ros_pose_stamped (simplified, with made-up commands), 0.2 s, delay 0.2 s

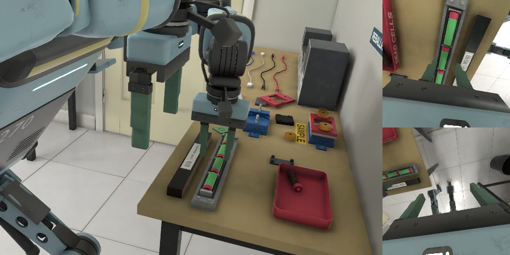R 412 -131 236, 0 0 -100, 0 -100 0, 110. L 460 139 60, 1 0 -100, -100 0 -1, 43. Base. Camera 556 -571 446, -19 88 -42, 96 26 9
right_pose: {position: {x: 0.4120, y: -0.1310, z: 0.2357}, orientation: {x: -1.000, y: 0.000, z: 0.000, w: 0.000}}
right_gripper: {position: 0.1100}
left_pose: {position: {x: 0.4596, y: 0.1390, z: 0.0597}, orientation: {x: -0.706, y: 0.708, z: -0.004, w: 0.003}}
left_gripper: {position: 0.0429}
base: {forward: 0.0000, left: 0.0000, turn_left: 0.000}

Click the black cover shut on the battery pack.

right_pose: {position: {x: 0.4119, y: -0.1307, z: 0.2355}, orientation: {x: -1.000, y: 0.000, z: 0.000, w: 0.000}}
left_pose: {position: {x: 0.4107, y: 0.1643, z: 0.0653}, orientation: {x: -0.707, y: 0.708, z: -0.004, w: 0.004}}
